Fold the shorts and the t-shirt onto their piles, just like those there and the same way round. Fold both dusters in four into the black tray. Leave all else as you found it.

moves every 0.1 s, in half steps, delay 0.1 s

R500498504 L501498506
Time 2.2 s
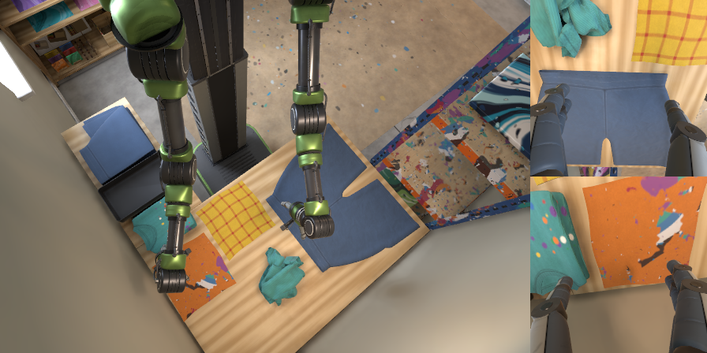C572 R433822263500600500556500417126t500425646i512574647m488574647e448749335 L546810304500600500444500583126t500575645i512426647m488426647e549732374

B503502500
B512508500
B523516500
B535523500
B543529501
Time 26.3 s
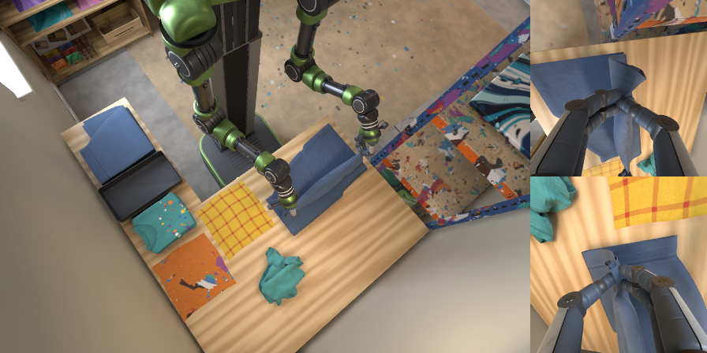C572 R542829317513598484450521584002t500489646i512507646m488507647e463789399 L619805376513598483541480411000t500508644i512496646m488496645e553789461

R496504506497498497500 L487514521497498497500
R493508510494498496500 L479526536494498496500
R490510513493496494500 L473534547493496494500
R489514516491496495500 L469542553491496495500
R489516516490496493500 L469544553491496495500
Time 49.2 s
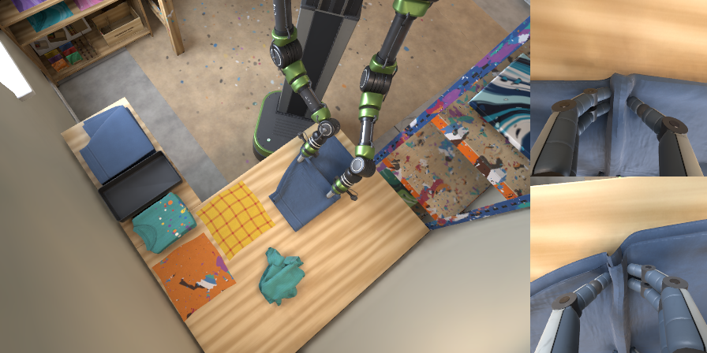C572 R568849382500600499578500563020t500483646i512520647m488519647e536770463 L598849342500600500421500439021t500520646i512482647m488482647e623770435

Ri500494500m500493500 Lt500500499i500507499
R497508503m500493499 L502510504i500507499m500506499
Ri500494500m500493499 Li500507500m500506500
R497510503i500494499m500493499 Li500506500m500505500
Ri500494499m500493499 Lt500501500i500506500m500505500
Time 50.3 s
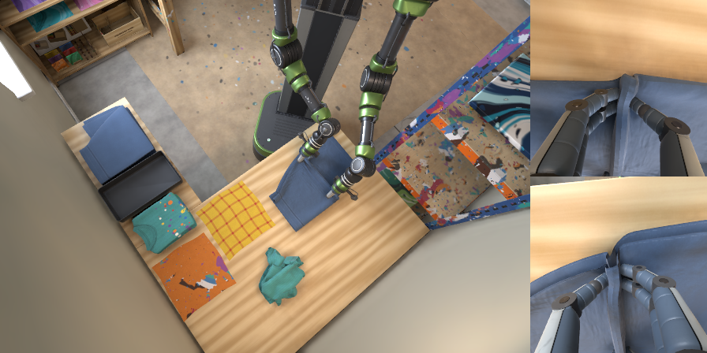C572 R568849382500600499578500563010t500482646i512509647m488508648e536770463 L599849342501600500421500439011t500522645i512494647m488493647e623770435

Ri500496499m500499499 Lt500495499i500506498m500505498
R497510503t500511496i500492496m500490497 L499508503t500485494i500513494m500512494
Rt500521491i500485492m500483493 Lt500476489i500520490m500518490
Rt500528486i500479489m500478489 L499508503t500475488i500521489m500519489
R497508503
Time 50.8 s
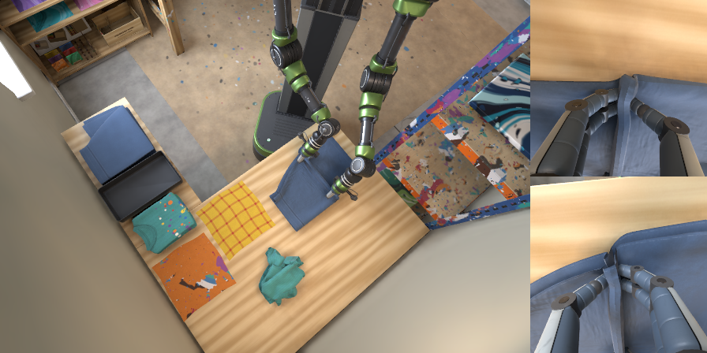C572 R568849382500600499578500563006t500483645i512506647m488507647e536770463 L598849342500600500421500439006t500519644i512496646m488497646e623770435

Rt500525487 L499508503i500519490
hold
hold
R499510503i500481490 L500510504
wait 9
R497508503
hold
hold
hold
R499510503
hold
hold
hold
hold
R497508503
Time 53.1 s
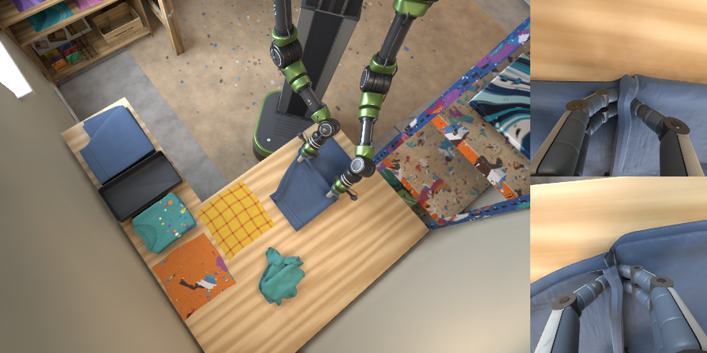C572 R567849382500600499578500563005t500484644i512506646m488507646e536769462 L598849342500600500421500439005t500519644i512497645m488497645e623770435

hold
hold
hold
R500510504
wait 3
R497498503501500502500 L502500504499500503500
R497484503500500504500 L502486504
R497466503496500506500 L499466503496500506500
R499448503494498507500 L498446501496500506500
R498436501494498507500 L496434502494500507500
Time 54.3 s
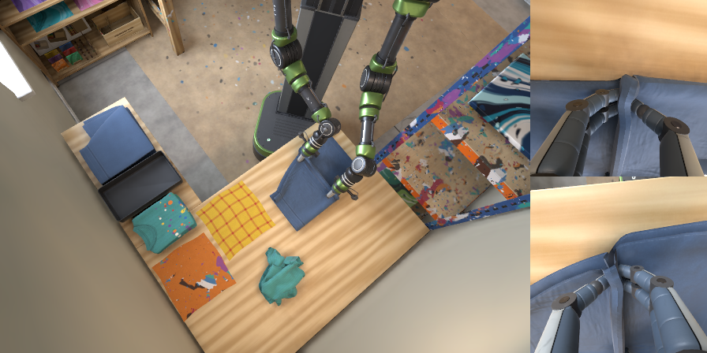C572 R567847382499600499578502563005t500484644i512506646m488507647e536770463 L598847342499600499421499439005t500519644i512497645m488497645e624770436

R498430501494498507500 L496430502494500507500
R494432501495500509500 L494432501494500507500
R494432501493500510500 L494434501493500510500
R489434500493500510500 L491432500493500510500
R489434500493500510500 L489434500491500510500
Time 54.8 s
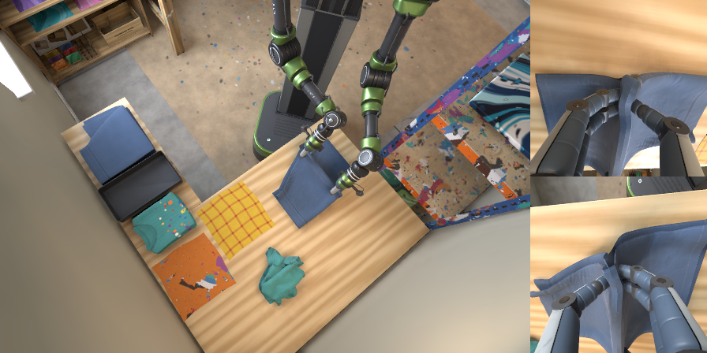C572 R566833382493600495577509563005t500484644i512506646m488507646e534771466 L597833342493600495421492439004t500519644i512497645m488497645e625772441

R486434502493500510500 L486432502493500510500
R486434504493500510500 L484434503493500510500
R484434503493500510500 L484432503493500510500
R484436503493500508500 L484434503493500508500
R481436502493500508500 L484434503494500507500
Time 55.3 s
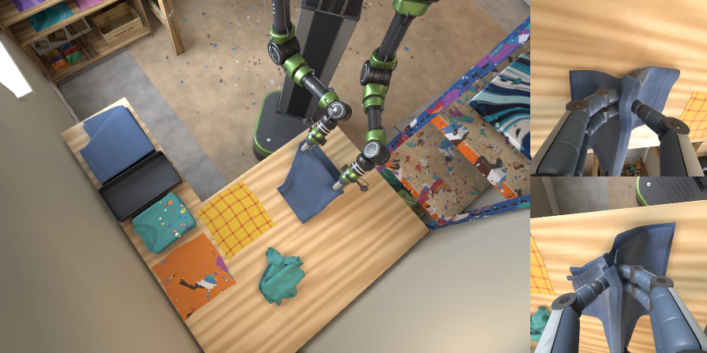C572 R564819382487599490576517563005t500484644i512506646m488507646e534771468 L595819341486599490422483440004t500519644i512497645m488498645e625772444

R482436504493500508500 L482436504494500507500
R482434504493500510500 L482436504495500509500
R482434504493500510500 L482434504493500510500
R482434504495502509500 L482434504493500510500
R480434505495502509500 L480434505493500508500
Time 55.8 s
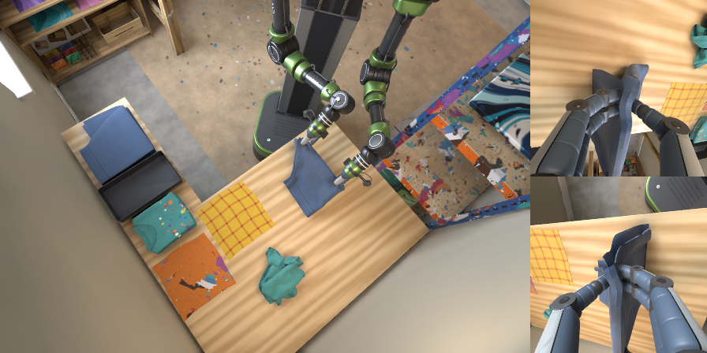C572 R560805382481597485575524562005t500484644i512506646m488507646e533771469 L591805342481597486423476441004t500519644i512497645m488498645e625772445

R480436505493500510500 L480436505493500508500
R478436505493500510500 L477434504494500507500
R478436505493500508500 L477434504495500509500
R478436505493500508500 L478434505495500509500
R476436506493500508500 L478436505493500510500
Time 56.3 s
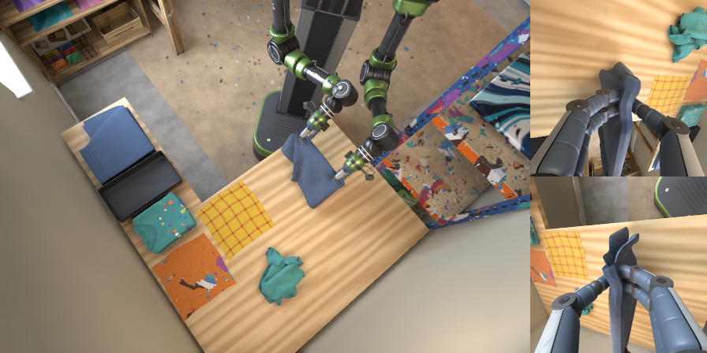C572 R556791382475595481573531560005t500484644i512506646m488507646e534771469 L587791342475595481425469442004t500519644i512498645m488498645e625772444

R476436506495500509500 L476436506493500508500m500517491
R476436506495500509500 L476436506493500508500i500518491
R476438506495500509500 L476438506494500507500
R478448505494500507500 L478446505496500506500
R483460506 L483458506496500506500
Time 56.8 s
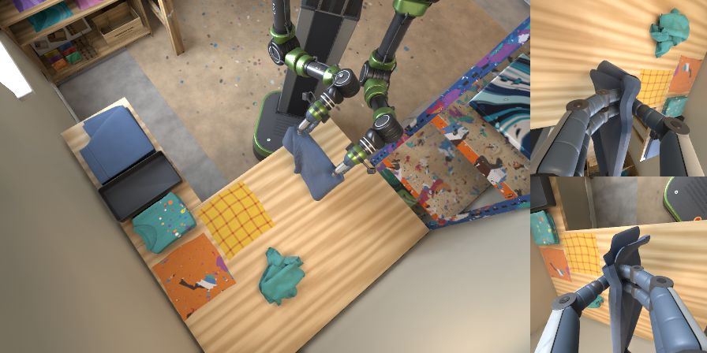C572 R551777383470593477571538559004t500484644i512506646m488507646e534771468 L582778342470593477427462443004t500519644i512498645m488498645e624772442

R489476505497500503500 L489476505
L495488502
L499496503
hold
hold
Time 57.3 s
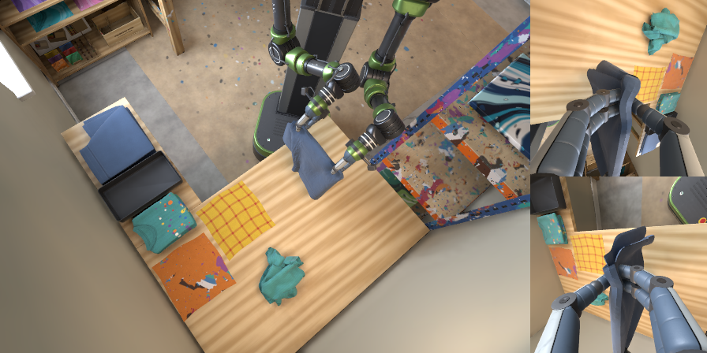C572 R549772383468591475570540558004t500484644i512506646m488507646e535771467 L580772343468591475428459444004t500519644i512498645m488498645e623771440

hold
hold
hold
hold
hold
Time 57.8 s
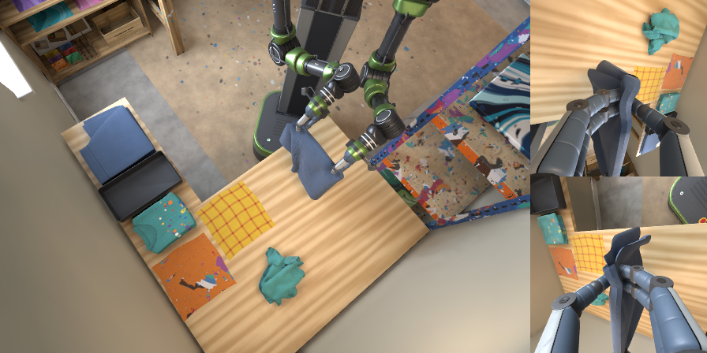C572 R549772383468591475570540558004t500484644i512506646m488507646e535771467 L580772343468591476428459444004t500519644i512498645m488498645e623771441

hold
hold
hold
hold
hold
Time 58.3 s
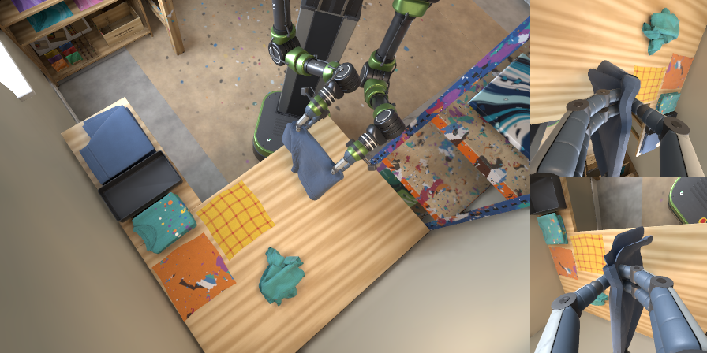C572 R549772383468591475570540558004t500484644i512506646m488507646e535771467 L580772343468591476428459444004t500519644i512498645m488498645e623771441

hold
hold
hold
hold
hold
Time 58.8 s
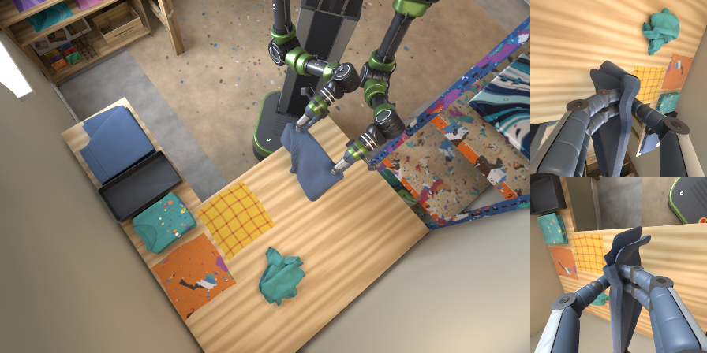C572 R549772383468591475570540558004t500484644i512506646m488507646e535771467 L580772343468591476428459444004t500519644i512498645m488498645e623771441

hold
hold
hold
B500496500
B499490500
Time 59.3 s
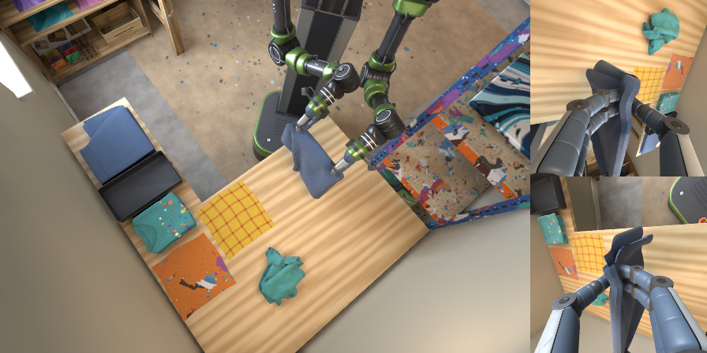C572 R549772383468591475570540558004t500484644i512506646m488507646e535771467 L580772343468591476428459444004t500519644i512498645m488498645e623771441

R497500503 B497482500
B496475500
B496467500
B495460500
B494453500
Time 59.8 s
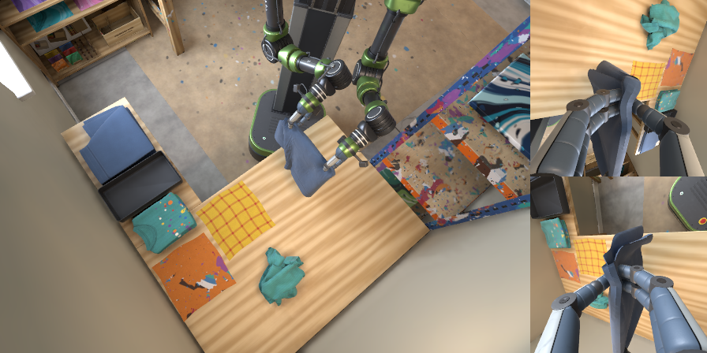C572 R540772386468591475570541558004t500484644i512506646m488507646e525771471 L571772346467591475428459444004t500519644i512498645m488498645e614771444

B493448500
B493443500
B492438500
B491433501
B490430501
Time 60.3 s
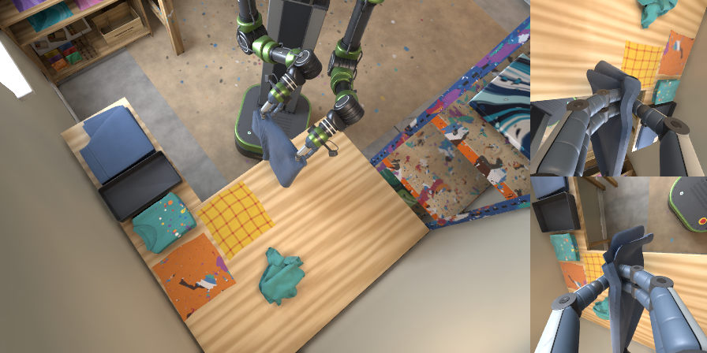C572 R514772396468591476570540558004t500484644i512506646m488507646e499771480 L545772356467591476428459444004t500519644i512498645m488498645e588771453

B490428500
B490426500
B490424500
L501500502 B490424500
B490424500
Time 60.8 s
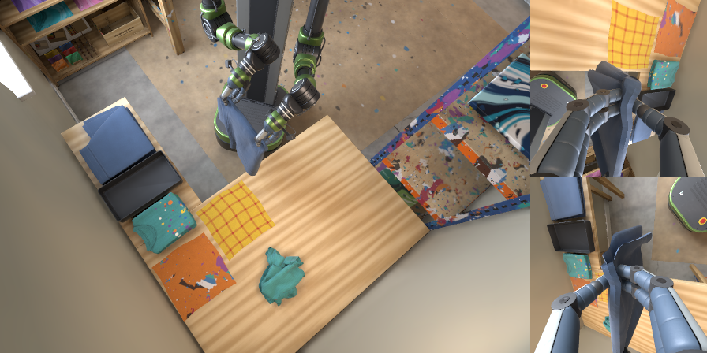C572 R479772409468591475570540558004t500484644i512506646m488507646e464771493 L510772369468591475428459444004t500519644i512498645m488498645e553771467

B491426500
B491428501
B491431500
B491434500
B492438500
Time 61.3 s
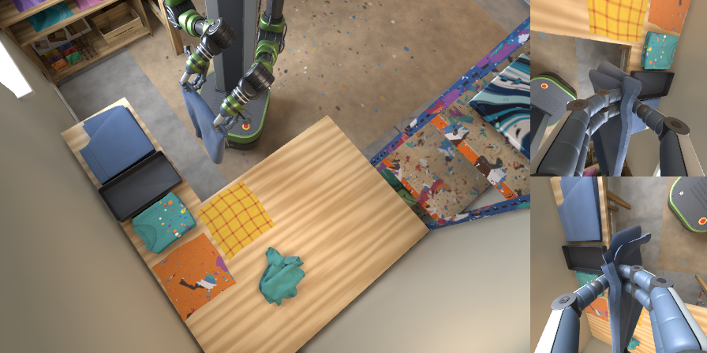C572 R443772422468592475570540558004t500484644i512506646m488507646e428771506 L474772382468591475428460444004t500519644i512498645m488498645e517771480

B492443501
B493448500
B494454500
B495461500
B496468500
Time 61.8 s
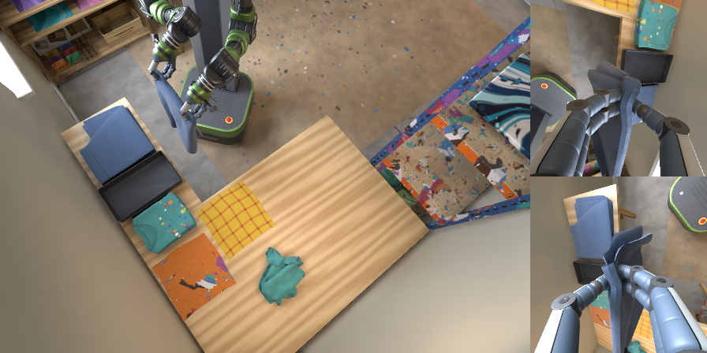C572 R415772432468592475570540558004t500484644i512506646m488507646e401771516 L446772392468591475428460444004t500519644i512498645m488498645e490771490

B497475500
B498482500
B498490500
R505500502
hold
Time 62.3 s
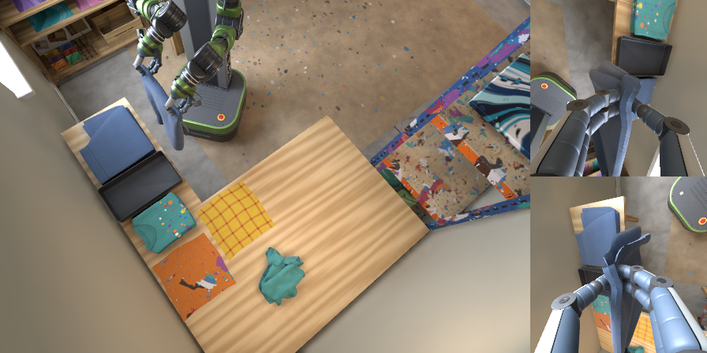C572 R404772436468592475570540558004t500484644i512506646m488507646e390771520 L435772396468591475428460444004t500519644i512498645m488498645e479771494

hold
hold
hold
hold
hold
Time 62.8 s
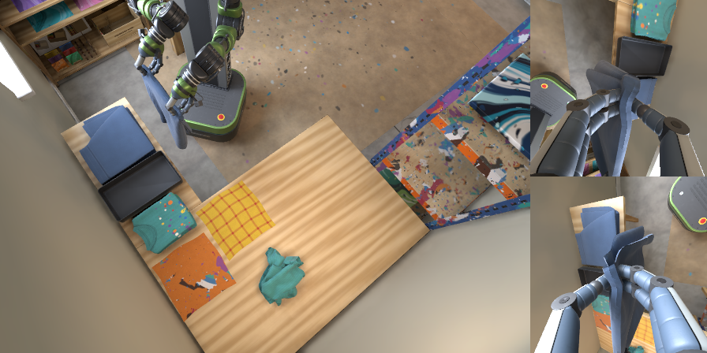C572 R405772436468591475570540559004t500484644i512506646m488507646e390771520 L436772396468591475428459444004t500519644i512498645m488498645e479771494

hold
hold
hold
hold
hold
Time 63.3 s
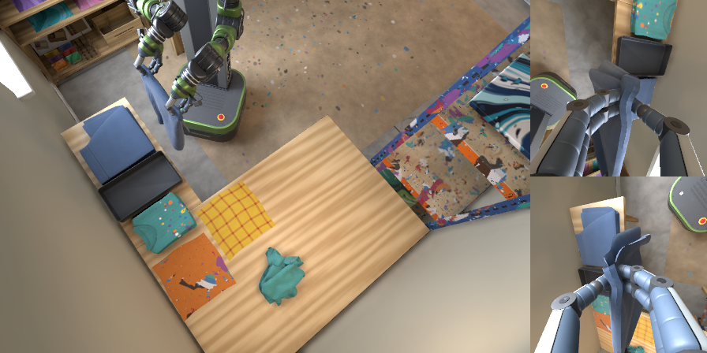C572 R405772436468591475570540558004t500484644i512506646m488507646e390771520 L436772396468591475428459444004t500519644i512498645m488498645e479771494

hold
hold
hold
hold
hold
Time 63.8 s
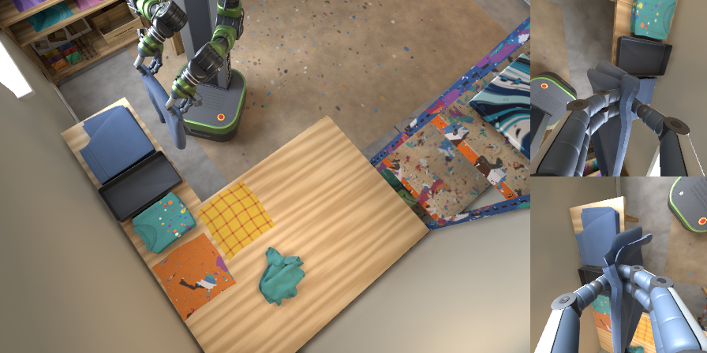C572 R405772436468591475570540558004t500484644i512506646m488507646e390771520 L436772396468591475428459444004t500519644i512498645m488498645e479771494

hold
hold
hold
hold
hold
